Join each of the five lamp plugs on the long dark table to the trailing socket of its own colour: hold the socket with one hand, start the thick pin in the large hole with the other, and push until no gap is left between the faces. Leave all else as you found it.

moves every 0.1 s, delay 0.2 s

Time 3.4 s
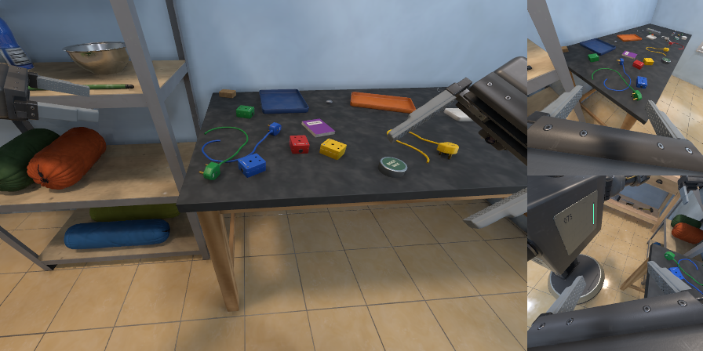C540 R546538295422560484454462580110e644539281 L418537351571542557559510420110e346549270

hold
R500499500 L500499500
R500495500e500496500 L500495500e500496500
R500491500e500491500 L500491500e500491500
R500486500e500486500 L500486499e500486499
R500482500e500482500 L500482499e500483500
R500478500e499479501 L500478500e501480502
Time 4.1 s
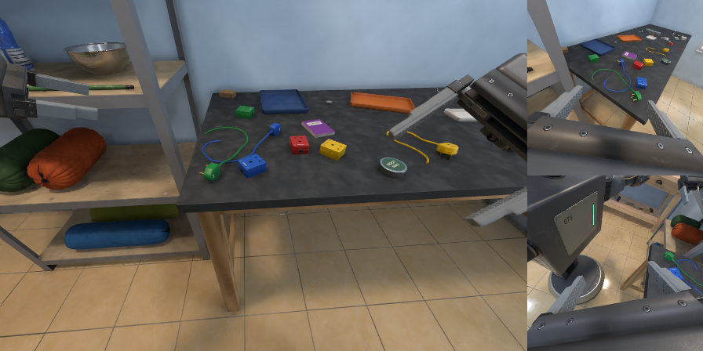C540 R546537295422560483454462580110e644539281 L418536351571541557559510420110e346548270

R500475500e499477501 L500475500e501478503
R500477500e499478501 L500477500e501478502
R500478499e500479500 L500478500e500479501
R500480499e500480500 L500480500e500480500
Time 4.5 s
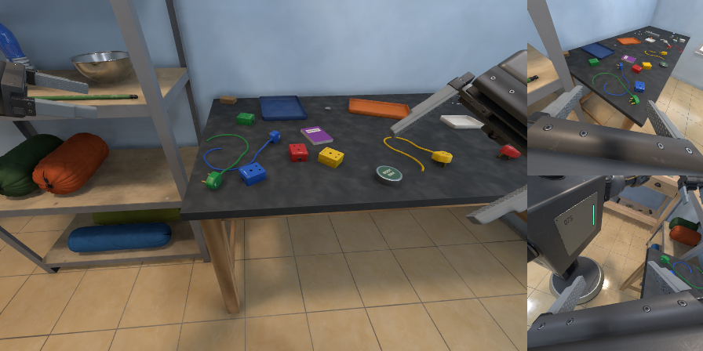C540 R546536296422560484454462580110e643538281 L418535351571542557559510420110e346548271

R500480500e500480500 L500480500e500480500
R500481500e500481500 L500481500e500480499
R500481500e500481500 L500480500e500481500
R500481500e500481500 L500480500e500481500
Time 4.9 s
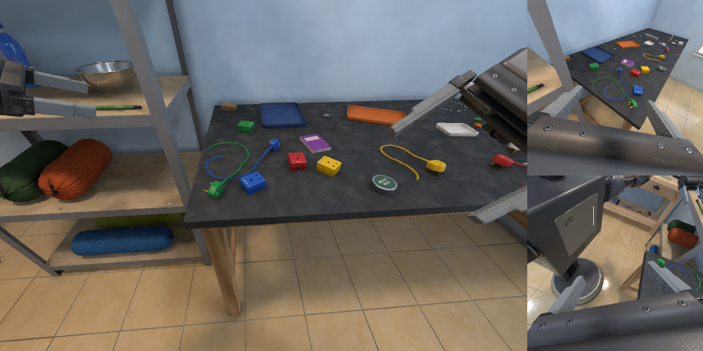C540 R546536295422560484454462580110e643538281 L418535351571542557559510420110e346548271

R500482500e501482500 L501482500e500481500
R500480500e501480500 L500481500e500480499
R500477500e500477500 L500477500e500478500
R500477500e500478500 L500477499e500478500
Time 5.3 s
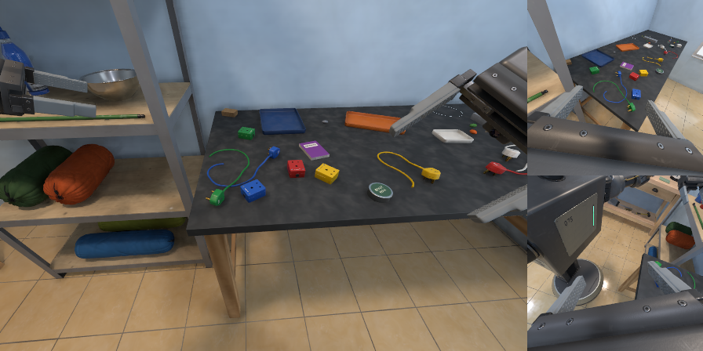C540 R546536295422560483454462580110e643538281 L418535351571542557559510420110e347548271

R500479499e500479500 L500479499e500479500
R501478500e500478500 L500478500e500478500
R501478500e501478499 L500478500e500477500
R500478500e500477500 L500477500e500477500
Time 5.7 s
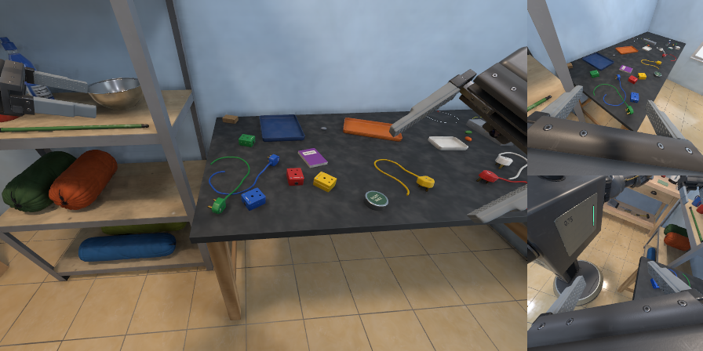C540 R546536295422560484454462580110e643538281 L418535351571542557559510420110e347548271

R500477499e500477500 L500477500e500477499
R500478500e500478500 L500478500e500478499
R500479500e500479500 L500479500e500479500
R500477500e500477500 L500477500e500478501
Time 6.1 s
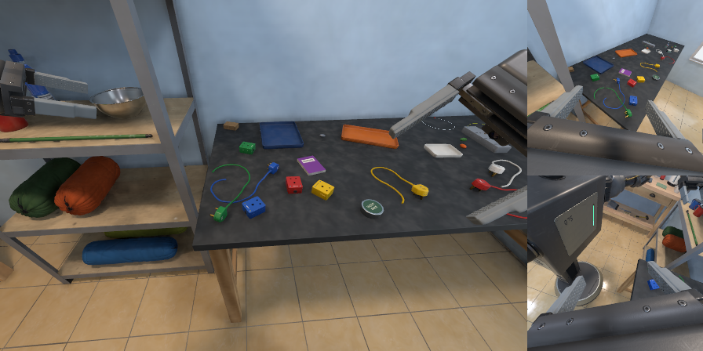C540 R546536295422560483454462580110e643539281 L418535351571542557559510420110e346548271

R500476500e500476500 L501476500e500476500
R500478500e500477500 L500478500e500477499
R500476500e500477500 L500476499e500477500
R500478500e500479500 L500479500e500479499
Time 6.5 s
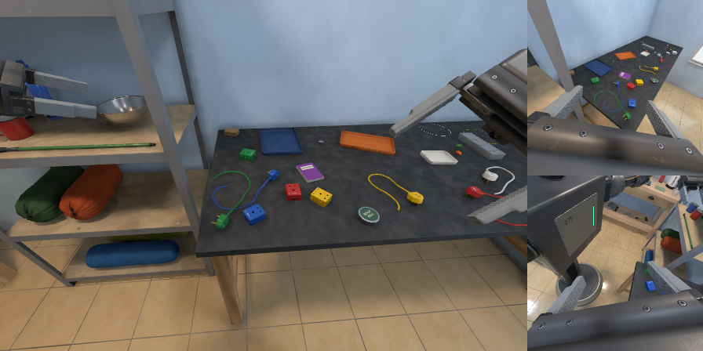C540 R546536295422560483454462580110e643538281 L418535351571542557559510420110e347548271

R500481500e500481500 L500481500e500481500
R500482500e500481500 L500481500e500481500
R500482500e501481499 L500481500e500480499
R500484499e501483499 L500484500e499482497
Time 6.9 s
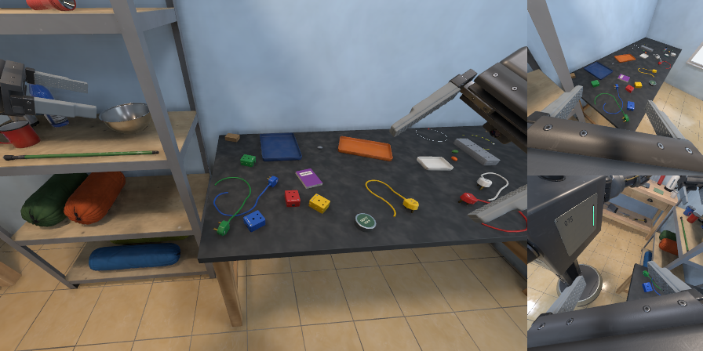C540 R546536296422560484454462580110e643538281 L418535351571542557559510420110e346548271

R500489499e502487499 L500489499e499486497
R500493500 L500494499e499491497
L500498500e500498500
Le501500501
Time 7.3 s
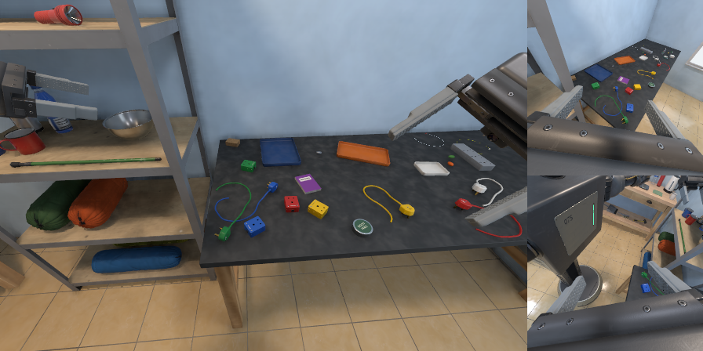C540 R546537295422560484454462580110e644539281 L418536351571542557559510420110e346549270

hold
hold
hold
R500504500493504498460
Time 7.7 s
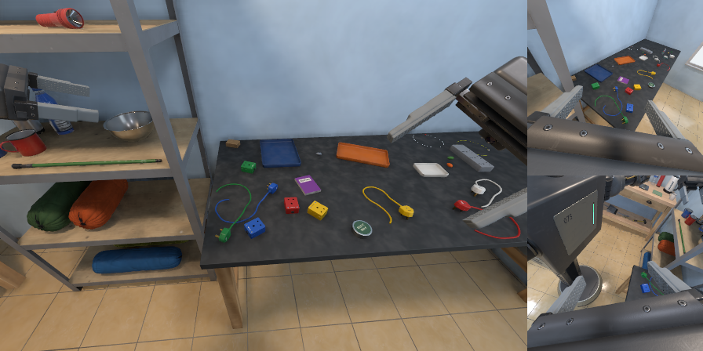C540 R546538295422560484454462580110e644539281 L418537351571542557559510420110e346549270

R499510502485509494460
R498519504474516489460
R498525506465523486467
R497529507460527483500e492503512
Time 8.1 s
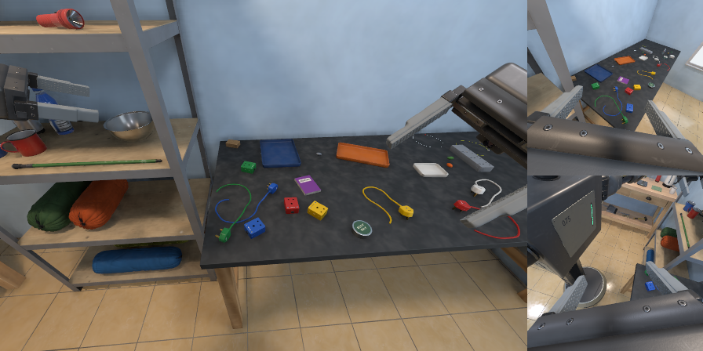C540 R546539296423561482457471586098e643540282 L418537351571542557559510420110e346549270

R497529506459528481500e492496509
R498529506460529479500e492494509
R498529506461530478500e493493508
R498530506463531477500e492491507
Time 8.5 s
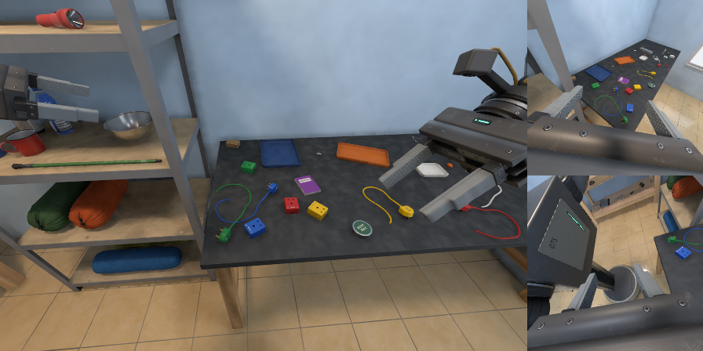C540 R545551298429566474490527596065e640540286 L418537351571542557559510420110e346549270

R498530506464532475500e491492510
R498529506465532474500e488489511
R497529507466533474500e487491512
R498529507468533473500e487491512
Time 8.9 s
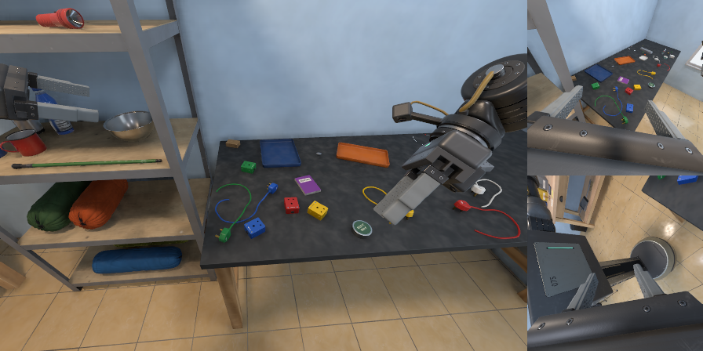C540 R544563301438571465542567562065e637538290 L418537351571542557559510420110e346549270

R498529506469533471500e484492515
R498529506471533470500e482492516
R498530507472534469500e481492516
R498529507474535469500e480493515
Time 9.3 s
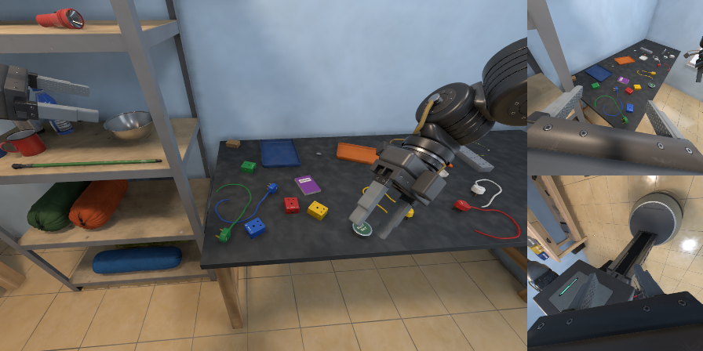C540 R543575303448574457581558502065e631534295 L418537351571542557559510420110e346549270

R498529507475535468500e478492516
R498529506476535466500e477496518
R498529506477535465500e474494518
R498529507479536465500e473496517
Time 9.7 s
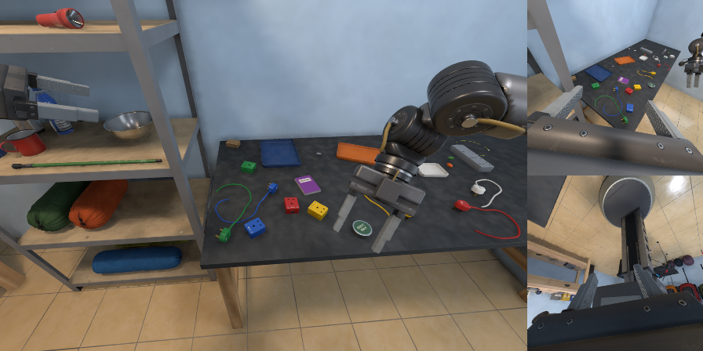C540 R542587306459576450583510446065e623531302 L418537351571542557559510420110e346549270

R498528508481535465500e471497517
R498529507482535463500e470501518
R498529507484535462500e468502518
R498529507486535462500e468505517
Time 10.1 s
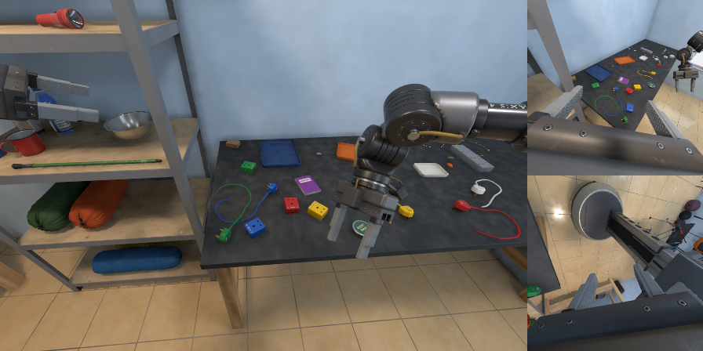C540 R542599309470577444540456419065e612530309 L418537351571542557559510420110e346549270

R498529507487535461500e467504516
R499529506489535461500e465508515
R499529507490535460500e464507514
R498528507492535459500e463511513
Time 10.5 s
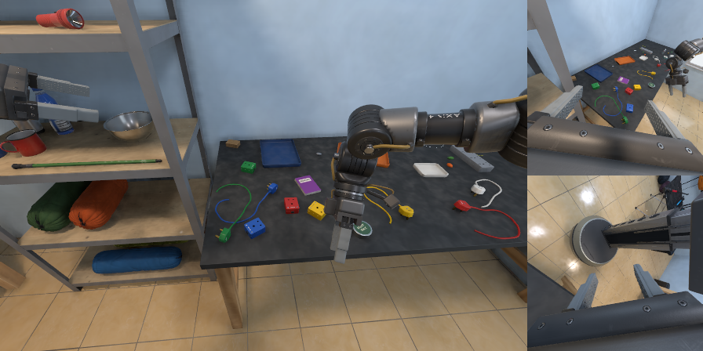C540 R541611312483577438470436429065e599532316 L418537351571542557559510420110e346549270

R498528507494534459500e461513512
R498527506496532461500e463517510
R499524506497528465500e464511507
R499517504498520475500
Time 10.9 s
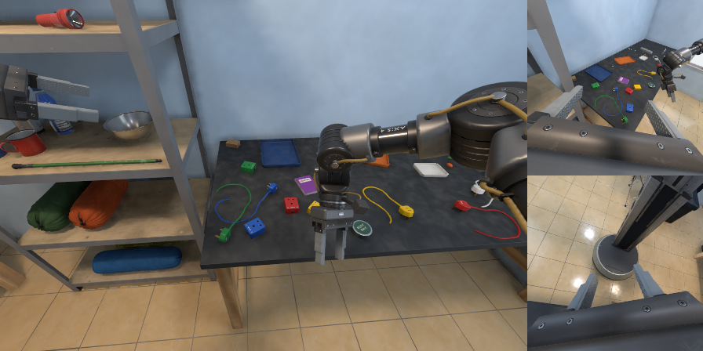C540 R540622315495575434413464466065e583536322 L418537351571542557559510420110e346549270

R500509503500511485500
R500503501500505494500
R501501500500502498500
hold
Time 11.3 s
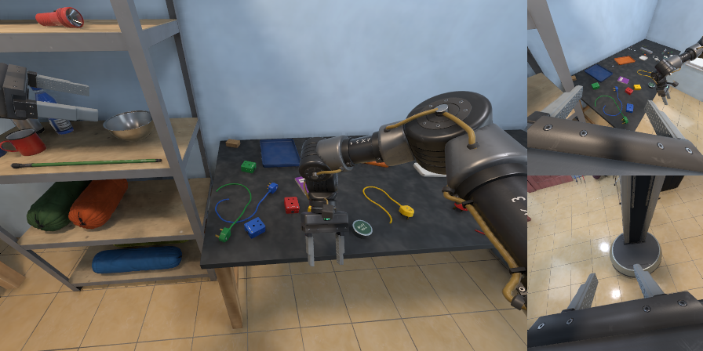C540 R540629317503573432400499495065e573540324 L418537351571542557559510420110e346549270

hold
hold
B500500498
B500500491
B500500481
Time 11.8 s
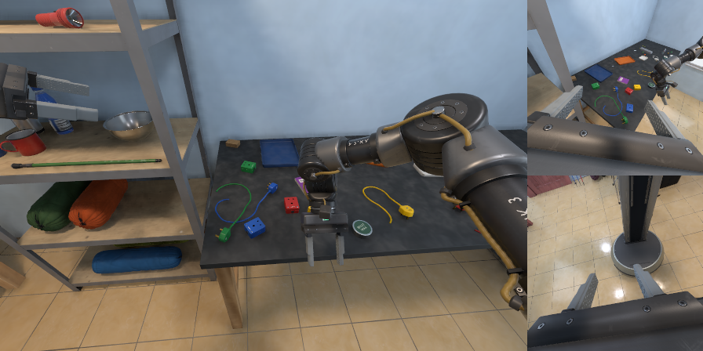C540 R540629317503573432400501497065e572540324 L418537351571542557559510420110e346549270

B500500471
L503500501 B500500462
B500500453
R501500499 B500500445
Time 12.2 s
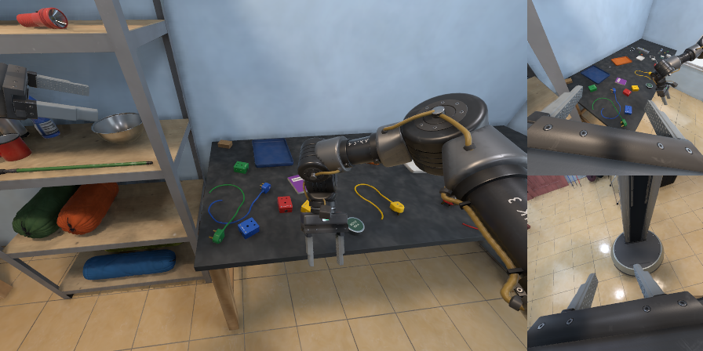C540 R540629317503573432400501497065e572540324 L418537351571541557559510420110e347549270

L502499500 B500500438
B500500433
B500500429
R501500500 L501500500 B500500425
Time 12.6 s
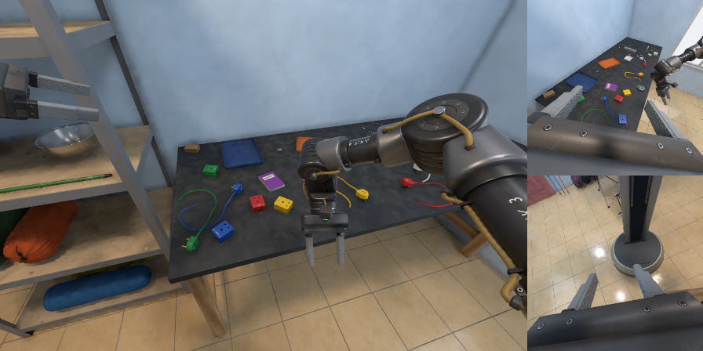C540 R540629317503573432400501497065e573540324 L418537351571542557559510420110e347549270

B500500421
B500500420
B500500420
B500500421
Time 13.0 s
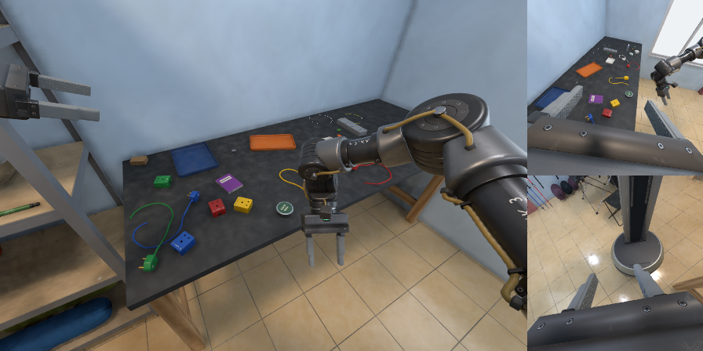C540 R540629317503573432400501497065e573540324 L418537351571542557559510420110e347549271

B500500425
B500500428
B500500432
B500500438
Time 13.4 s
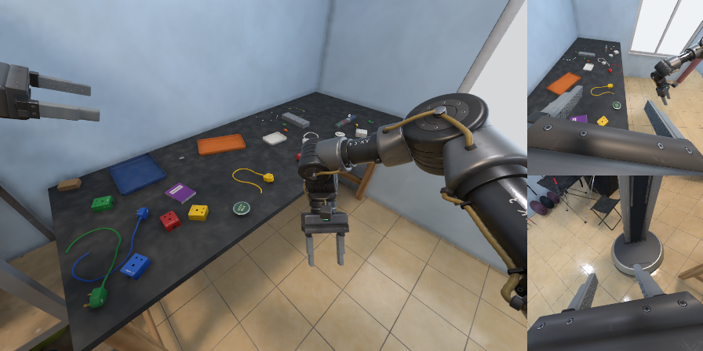C540 R540629317503573432400501497065e572540324 L418537351571542557559510420110e346549271

B500500445
B500500454
L498499499 B500500463
B500500472
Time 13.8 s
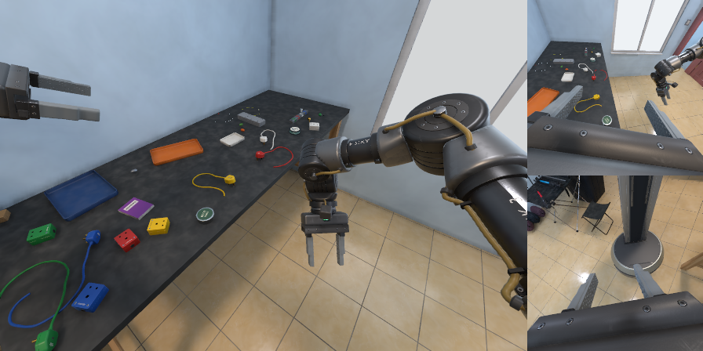C540 R540629317503573432400501497065e572540324 L418537351571542557559510420110e346549271

R499500500 L498500499 B500500481
R499500500 B500500491
R499500500 L499500499 B503500498
B509500500
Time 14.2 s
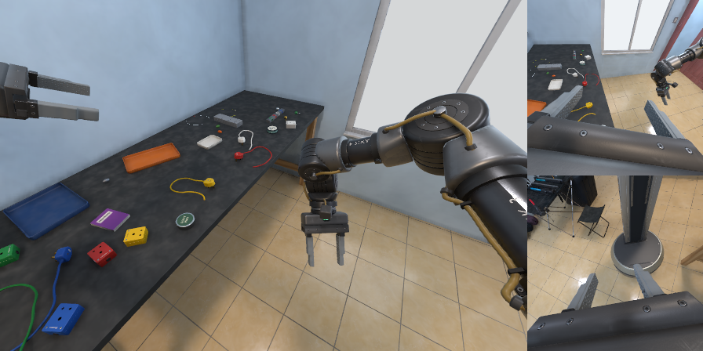C540 R540629317503573432400501497065e572540324 L418536351571542557559510420110e346549271

B518500501
B526500501
B534500500
B542500500
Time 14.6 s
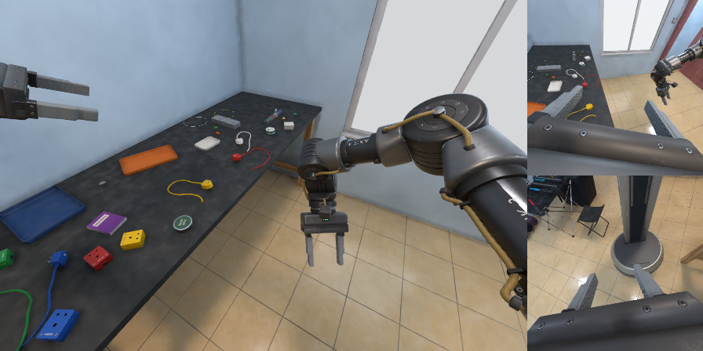C540 R540629317503573432400501497065e572541325 L418536351571541557559510420110e346549272

B548500501
B554500501
B559500500
B563500500
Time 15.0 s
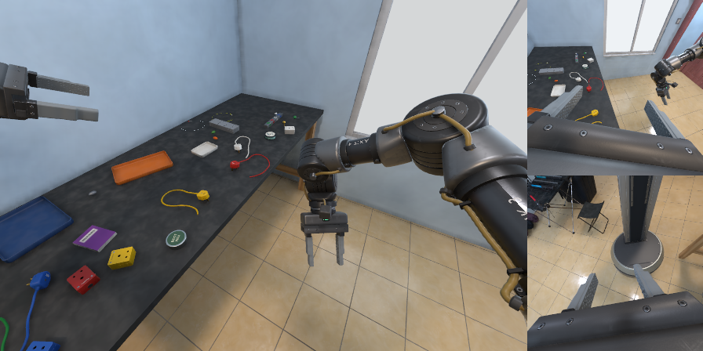C540 R540629317503573432400501497065e572541325 L418536351571542557559510420110e346549271

B567500500
B569500500
B569500500
B569500501
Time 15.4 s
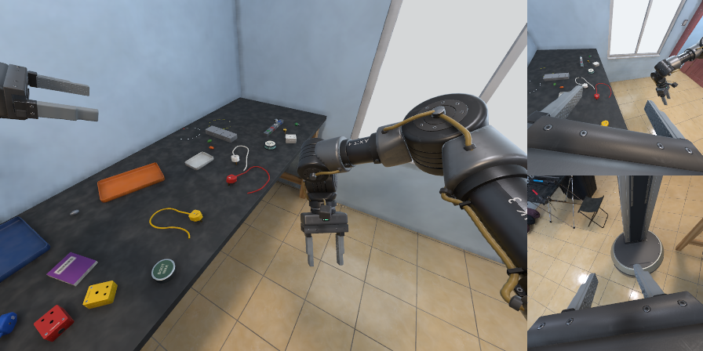C540 R540629317503573432400501497065e572541324 L418536351571542557559510420110e346549271

B569500501
B567500500
B562500500
B559500500
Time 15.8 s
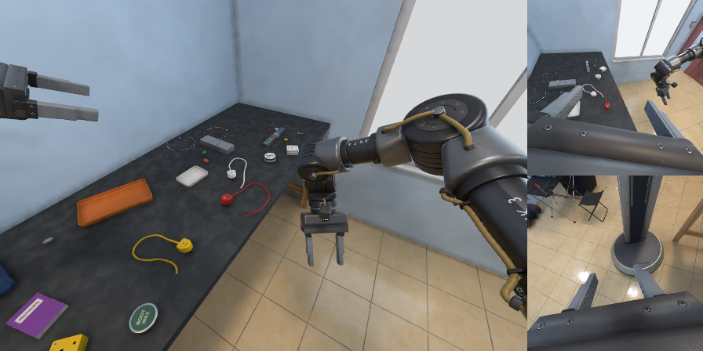C540 R540629317503573432400501497065e572541324 L418536351571542557559510420110e346549271

B553500500
B549500500
B541500501
B535500501
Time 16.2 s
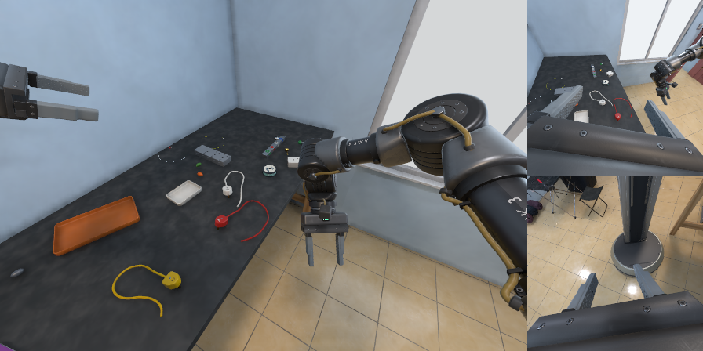C540 R540629317503573432400501497065e572540324 L418537351571542557559510420110e346549270

B526500500
B518500500
B509500500
B503500502
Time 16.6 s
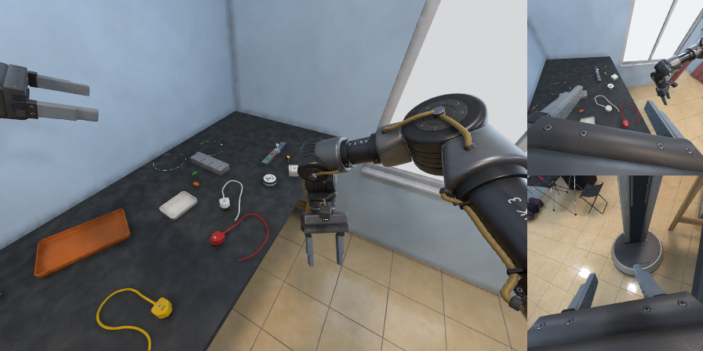C540 R540630316503573431400501497065e572540323 L418537351571542557559509420110e346549269

B500500508
B499500517
B499500527
R498500500 L498500499 B500500536
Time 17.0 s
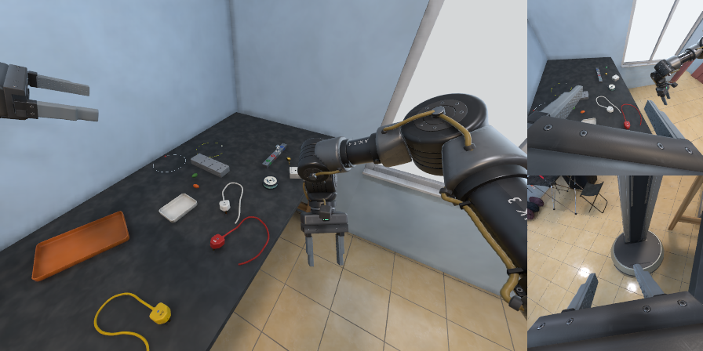C540 R540629317503573432400501497065e572541324 L418536351571542557559510420110e346549270

B500500544
R499499500 L498500499 B500500552
B500500559
B500500564
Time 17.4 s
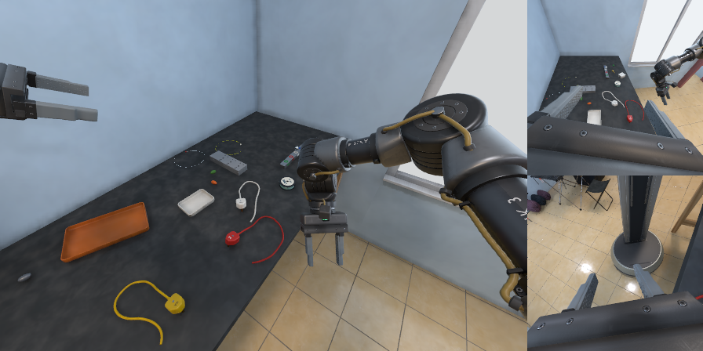C540 R539629317503573432400501497065e572541324 L418537351571542557559510420110e346549270

B500500569
R499500500 L500500499 B500500574
B500500577
B500500580
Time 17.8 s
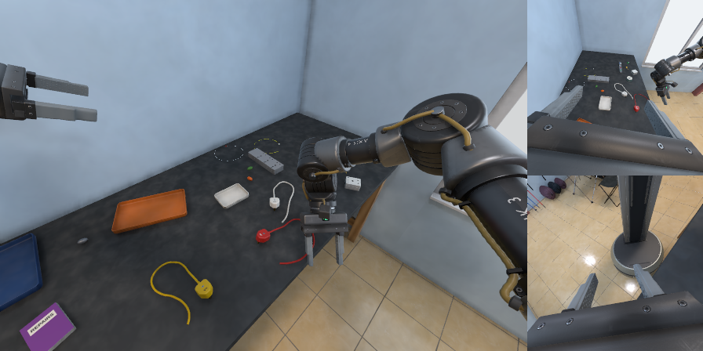C540 R539629317503573432400501497065e572540324 L417537351571542557559510420110e346549270

L500499499 B500500581
L500499499 B500500581
B500500579
B500500578
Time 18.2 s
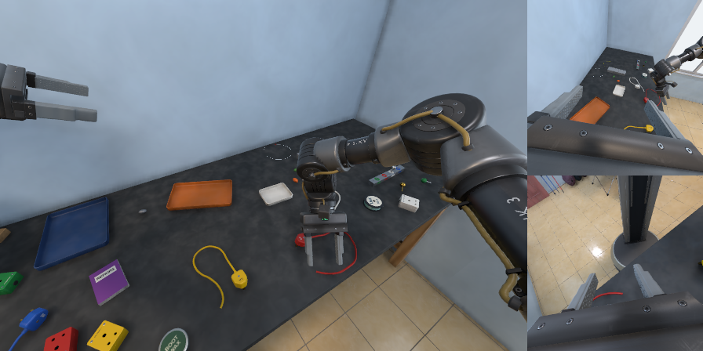C540 R539629317503573432400501497065e572541324 L417537351571542557559510420110e346549270

B500500575
B500500571
B500500565
B500500560
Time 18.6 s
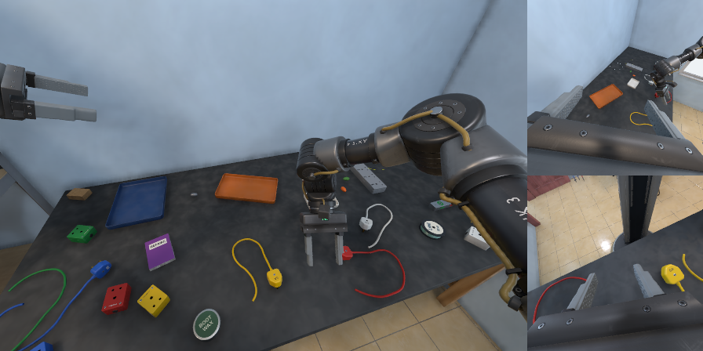C540 R539629317503573432400501497065e571541324 L417537351571542557559510420110e346549270

B500500552
B500500545
R502500500 L502500500 B500500537
B500500528
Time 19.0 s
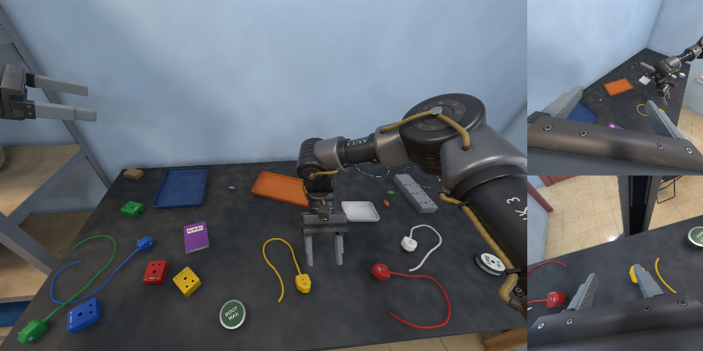C540 R539629317503573432400501497065e572541324 L417537351571541557559510420110e346549270

L502500501 B500500519
R501500499 B500500510
L502500501
hold
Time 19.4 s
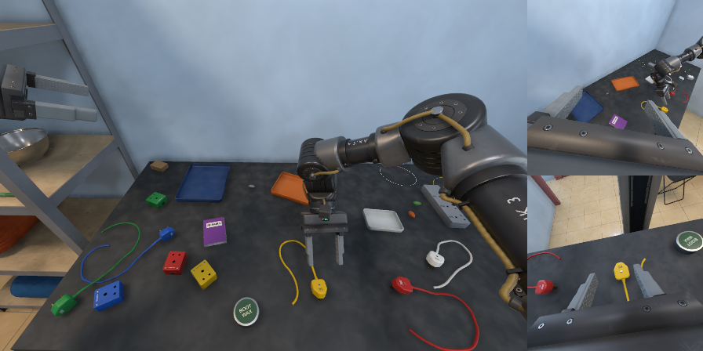C540 R540629317503573432400501497065e572540324 L418537351571541557559510420110e346549270

R501500500
hold
hold
hold
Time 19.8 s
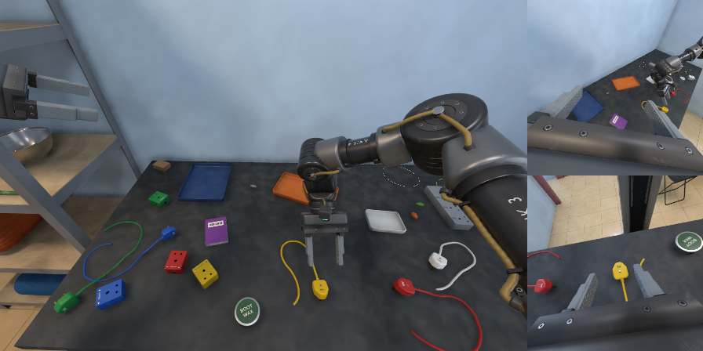C540 R539629317503573432400501497065e572540324 L418537351571542557559510420110e346549270

R499509497
R498519494500499500500
R497530491
R497535490501499501500
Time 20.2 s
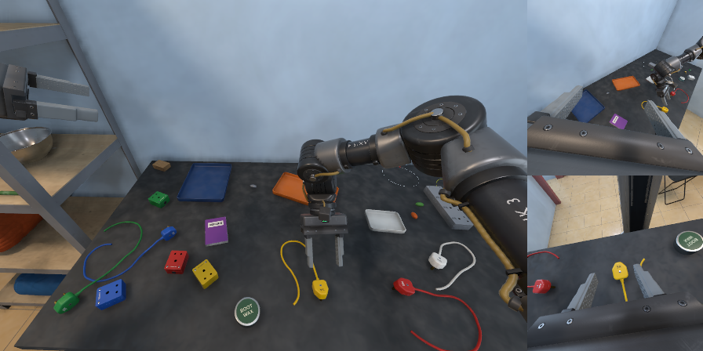C540 R539631316503573432400501496065e572541324 L418537351571542557559510420110e346549270

R499535490
R500529492
R501521494
R500514496
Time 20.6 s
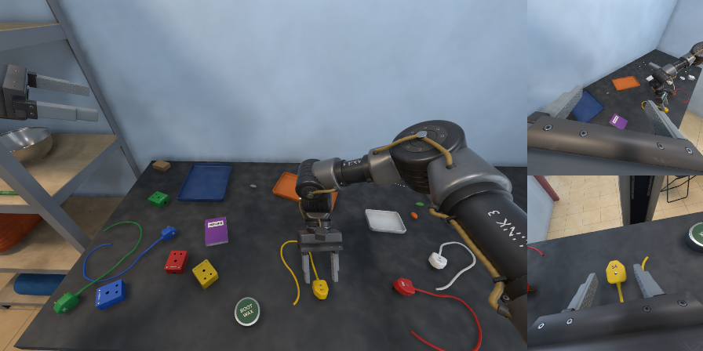C540 R538645312503573432400500495065e572552325 L418537351571542557559510420110e346549270

R500507498
hold
hold
R500499501500500500460
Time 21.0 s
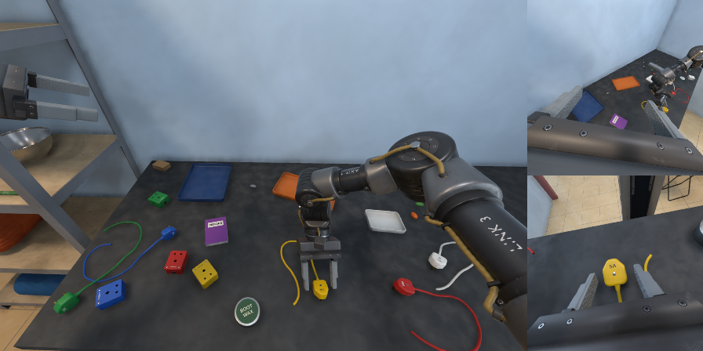C540 R538650311503573432400500495065e573557325 L418537351571542557559510420110e346549270

R500500501500500500460
R500500500500500500460
R500500499500500500460
R501500500500500500462
R501500500
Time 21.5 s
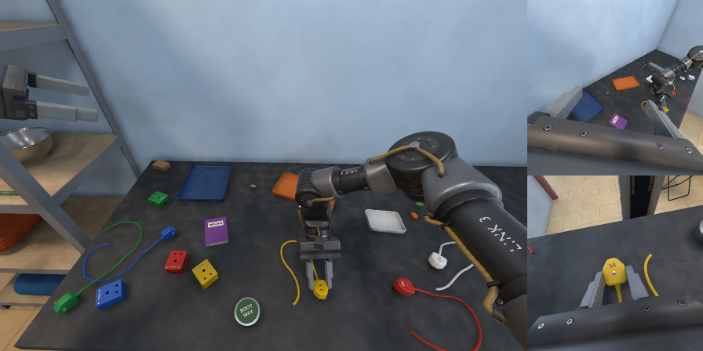C540 R538650311503573432400500495037e572557325 L418537351571542557559510420110e346549270

hold
hold
R500491500 L502506499496499499466
R500480500e504483500 L505513497492499498500
R500463499e509470499 L509523495486498497500
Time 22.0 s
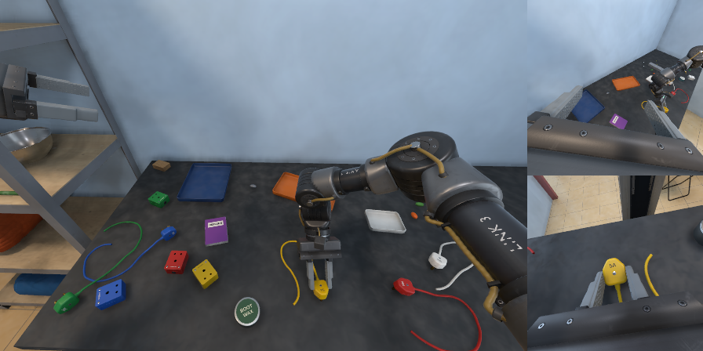C540 R539650311503573432400500495037e573557325 L418537351571542557559510420110e346549270

R499449497e512462497 L511531493481497496500
R499438497e512455494 L513536492478496496500
R499435496499499501500 L514537492477495496500
R495444497502494507500 L514537492477494497500
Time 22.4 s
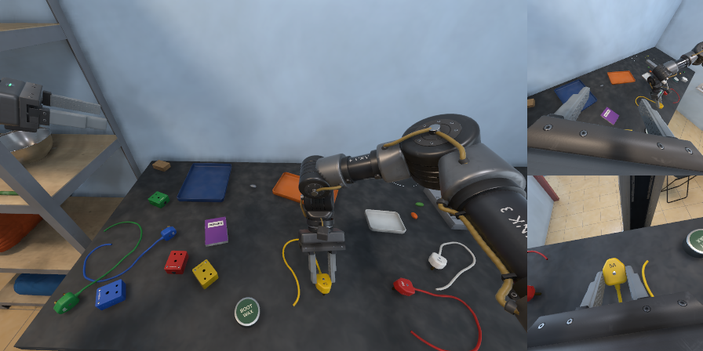C540 R538637310503574433400500495037e576547324 L421545349571548551561493421080e347550271

R489457499505488516500 L513538492477494498500
R482476503509479526500 L513538492477493498500
R477490505513472533500 L513538492477493499500
R474497507517467535500e518491494 L513537493477492500500e506501512
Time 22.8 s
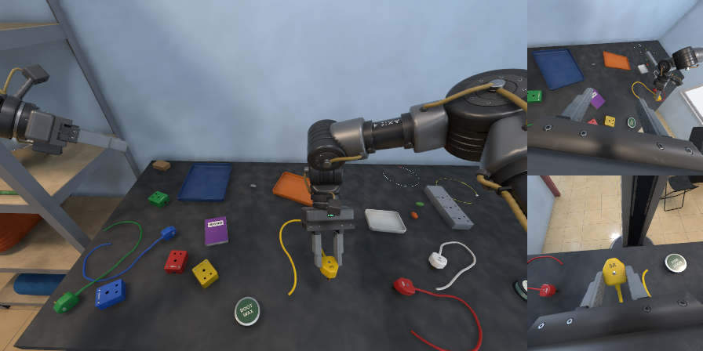C540 R536614310501577436401490487037e582530321 L426560346570560539566466433076e348552276

R473499508520465535500e517491493 L513537492477492500500e506498513
R473499508522464533500e514492494 L513536491478491501500e507500512
R473498507523463531500e513495495 L512536491478491502500e508501514
R473498508526462528500e509496496 L512537492478490502500e509500514
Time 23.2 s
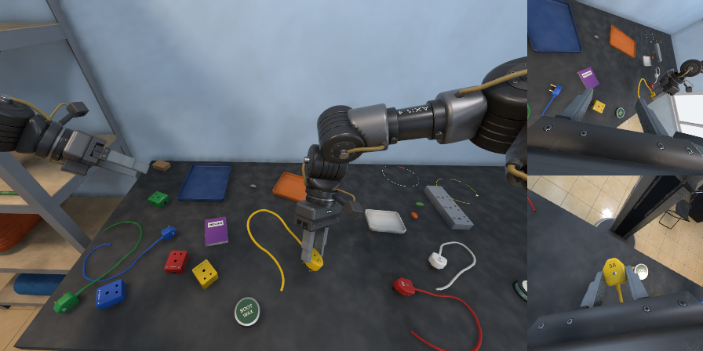C540 R526612312488587452430458442037e588526318 L431576343567569525572447455076e351553281

R474498508528462525500e506495496 L512537492479490503500e509499515
R473498508530461522500e502494497 L512537492479490504500e511502518
R473497508531460519500e500494498 L512535492479490505500e513502521
R474497508532461516500 L512536492479489505500e514501519
